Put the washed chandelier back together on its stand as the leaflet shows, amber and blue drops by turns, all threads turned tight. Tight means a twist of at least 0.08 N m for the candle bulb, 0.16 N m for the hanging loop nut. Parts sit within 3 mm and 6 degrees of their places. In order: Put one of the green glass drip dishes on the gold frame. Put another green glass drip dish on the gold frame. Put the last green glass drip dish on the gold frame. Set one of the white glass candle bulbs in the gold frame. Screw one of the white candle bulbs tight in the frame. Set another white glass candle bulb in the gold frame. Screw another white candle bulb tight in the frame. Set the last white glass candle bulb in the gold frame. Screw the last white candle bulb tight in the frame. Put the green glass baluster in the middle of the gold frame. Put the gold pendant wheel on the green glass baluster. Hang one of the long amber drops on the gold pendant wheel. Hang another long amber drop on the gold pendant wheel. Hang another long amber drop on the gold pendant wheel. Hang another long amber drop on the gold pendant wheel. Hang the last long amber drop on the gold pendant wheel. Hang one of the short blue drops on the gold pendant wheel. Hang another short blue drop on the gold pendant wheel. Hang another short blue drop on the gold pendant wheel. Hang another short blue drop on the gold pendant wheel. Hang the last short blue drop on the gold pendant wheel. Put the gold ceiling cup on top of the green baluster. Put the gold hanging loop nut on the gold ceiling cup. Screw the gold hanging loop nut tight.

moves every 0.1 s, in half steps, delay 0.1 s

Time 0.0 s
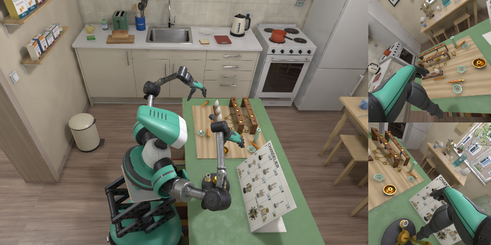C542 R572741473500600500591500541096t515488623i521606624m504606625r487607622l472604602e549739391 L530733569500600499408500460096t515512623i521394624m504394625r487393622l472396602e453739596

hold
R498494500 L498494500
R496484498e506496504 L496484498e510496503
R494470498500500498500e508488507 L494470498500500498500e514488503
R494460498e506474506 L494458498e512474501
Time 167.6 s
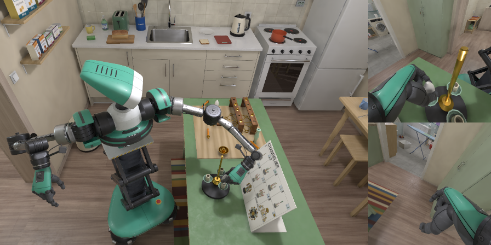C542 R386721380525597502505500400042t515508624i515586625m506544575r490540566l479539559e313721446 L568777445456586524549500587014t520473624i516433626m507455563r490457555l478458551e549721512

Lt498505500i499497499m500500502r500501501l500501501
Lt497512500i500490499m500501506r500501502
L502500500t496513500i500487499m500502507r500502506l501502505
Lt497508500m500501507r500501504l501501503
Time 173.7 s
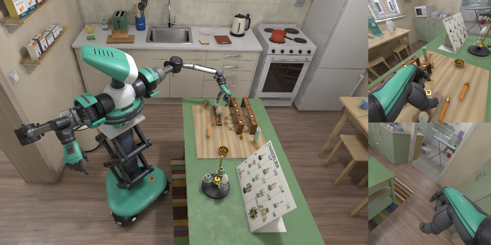C542 R402721417524597508531500405042t515508624i515586625m506544575r490540566l479539559e314721462 L580773609476587456412500547033t515486624i515421625m507456574r490460566l479461559e488717645

L499558575500468500500
L499554558500474500500
L499544532500484500500
L499534515500492500500
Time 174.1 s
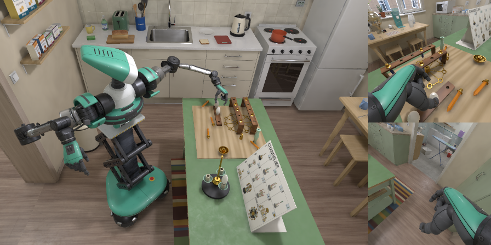C542 R402721417524597508531500405042t515508624i515586625m506544575r490540566l479539559e314720462 L580784623486586452404500528033t515486624i515421625m507456574r490460566l479461559e485719646

L500520504
hold
hold
hold
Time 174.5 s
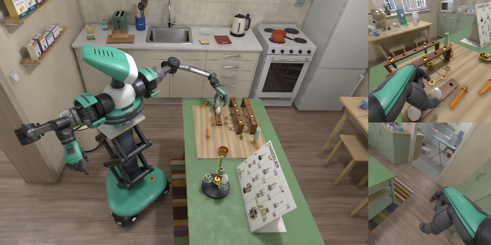C542 R402721417524597508531500405042t515508624i515586625m506544575r490540566l479539559e314720462 L580788624487586451403500526033t515486624i515421625m507456574r490460566l479461559e486720646

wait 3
L497498501
hold
hold
L500500500
hold
hold
L499510497t500502500i500498500
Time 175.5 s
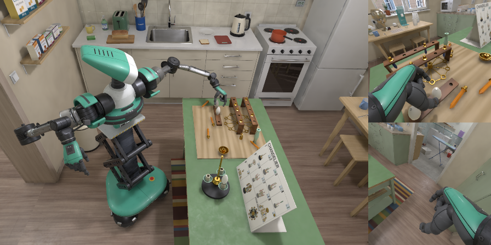C542 R402721417524597508531500405042t515508624i515586625m506544575r490540566l479539559e314720462 L580788624487586451403500526033t515486624i515421625m507456574r490460566l479461559e485720646

L496522494
L495536492501500498500
L494542489
L494542489e499522497
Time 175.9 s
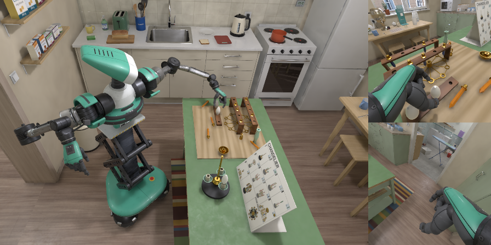C542 R402721417524597508531500405042t515508624i515586625m506544575r490540566l479539559e314720462 L579793623487587452403500526035t515488624i515419625m507456574r490460566l479461559e486721646

L497536490e500522496
L498530493e500518496
L498520495e499510497
L498514499
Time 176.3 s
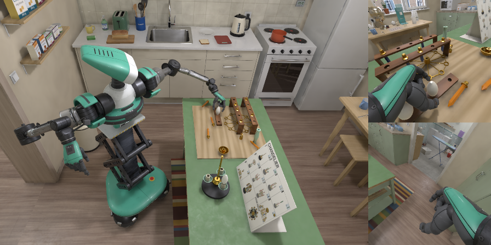C542 R402721417524597508531500405042t515508624i515586625m506544575r490540566l479539559e314720462 L578800621487587452404500526036t515488624i515419625m507456574r490460566l479461559e486725645

hold
L500500500
hold
hold
Lt500495500i500505500
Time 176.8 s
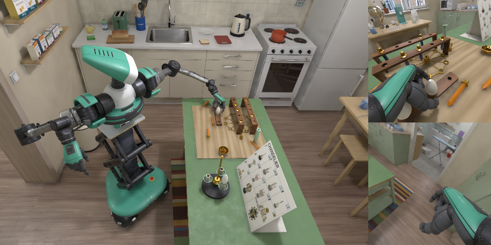C542 R402721417524597508531500405042t515508624i515586625m506544575r490540566l479539559e314721462 L578801621487587452403500526036t515488624i515419625m507456574r490460566l479461559e486725645

hold
Lt500495500i500505500
Lt500496500i500505500
Lt500496500i500505500
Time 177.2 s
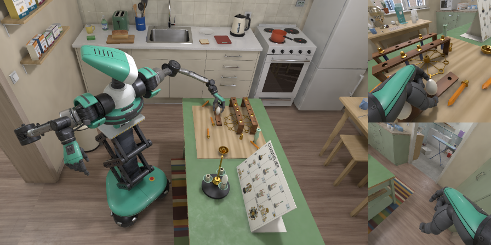C542 R402721417524597508531500405042t515508624i515586625m506544575r490540566l479539559e314721462 L578801621487587452403500526027t515483624i515425625m507456574r490460566l479461559e486725645

Lt500496500i500504500
Lt500496500i500504500
Lt500496500i500504500
Lt500496500i500504500
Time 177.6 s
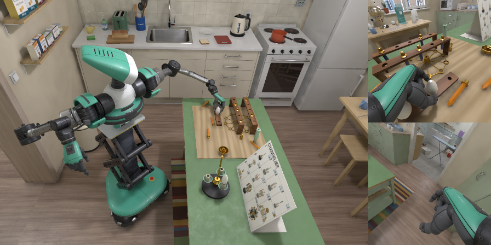C542 R402721417524597508531500405042t515508624i515586625m506544575r490540566l479539559e314721462 L578801621487587452403500526020t515478625i515430625m507456574r490460566l479461559e486725645

Lt500499500i500502500
Lt500494499i501506499
Lt501488497i502512497m500500497r500500497l500499498
Lt501482495i502517495l501500497
Lt501483496m500500497r500500497l501500497
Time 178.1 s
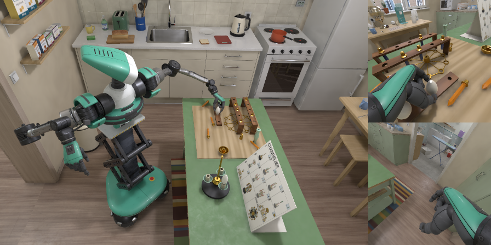C542 R402721417524597508531500405042t515508624i515586625m506544575r490540566l479539559e314721462 L578801621487587452403500526018t515476624i515432625m507456572r490460564l479461558e486725645

Lt501483496i502517496m500500497r500500497l501499497
Lm500500497r500500497l501500498
L500492500m500500497r500500497l500500498
L500482500m500500497r500500497l500500498
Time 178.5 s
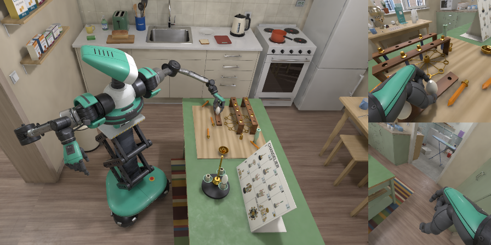C542 R402721417524597508531500405042t515508624i515586625m506544575r490540566l479539559e314721462 L578801621487587452403500526017t515476624i515432625m507456568r491460560l479461555e486725645

L499472497
L499464491m500500497r500499498l500499498
L497464480
L494468466
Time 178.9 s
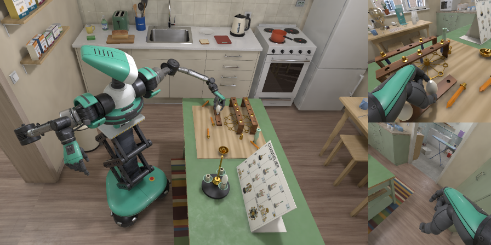C542 R402721417524597508531500405042t515508624i515586625m506544575r490540566l479539559e314721462 L578794619487587452403500526017t515476624i515432625m507456565r491459558l479460552e484723646

L493476461m500499498r499499499l500499499
L495484468500498500500
L497492480
Lr500499499l500499499
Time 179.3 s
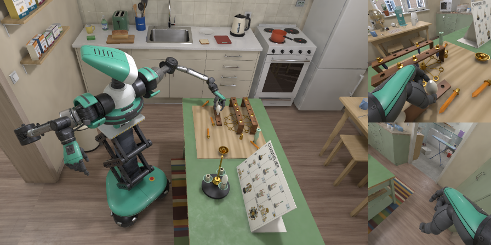C542 R402721417524597508531500405042t515508624i515586625m506544575r490540566l479539559e314721462 L577791613488587452403500525018t515476624i515432625m507455563r490459557l478459552e482721648

L500498496
L501498498
hold
L501498498
L499496487
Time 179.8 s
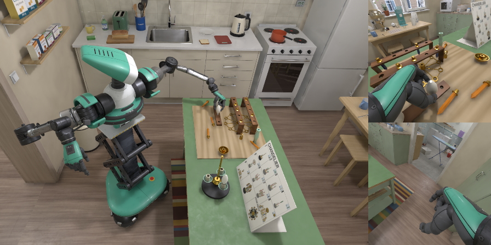C542 R402721417524597508531500405042t515508624i515586625m506544575r490540566l479539559e314721462 L577791613488587452403500525018t515476624i515432625m507455563r490458556l478458551e482720648

L495490473500498500500
L493484452502496501500
L490478436502496501500
L489474417499494502500
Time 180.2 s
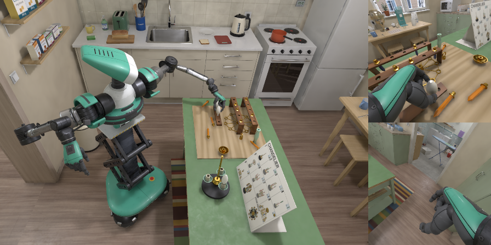C542 R402721417524597508531500405042t515508624i515586625m506544575r490540566l479539559e314721462 L576789607488587452403500524018t515476624i515432625m507455563r490458556l478458551e481719648

L488470403499492502500
L487470394500492500500
L486470390500492500500
L487472388499492502500
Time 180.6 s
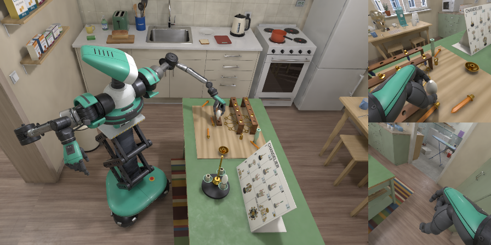C542 R402721417524597508531500405042t515508624i515586625m506544575r490540566l479539559e314721462 L574783586491587451402500519018t515476624i515432625m507455563r490458556l478458551e484710647

L489472389499492502500
L489474389500490500500e539494476
L491474389498490499500e539510476
L491476389498490499500e542526475
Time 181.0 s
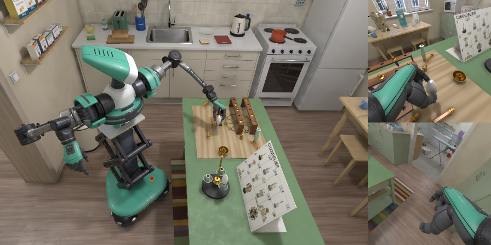C542 R402721417524597508531500405042t515508624i515586625m506544575r490540566l479539559e314721462 L571778563492587450401499513018t515476624i515432625m507455563r490458556l478458551e491707642

L491478389499490502500e550526465
L493476388500490500500e554526461
L493480390500490500500
L493478388500490500500
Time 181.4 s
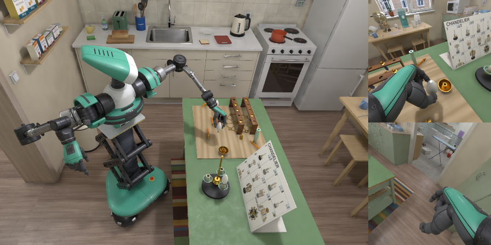C542 R402721417524597508531500405042t515508624i515586625m506544575r490540566l479539559e314721462 L569773540494586450400498508018t515476624i515432625m507455563r490458556l478458551e502713634

L493480388500490500500
L494482386500490500500
L494484386500490500500
L496486387500490500500e552522409
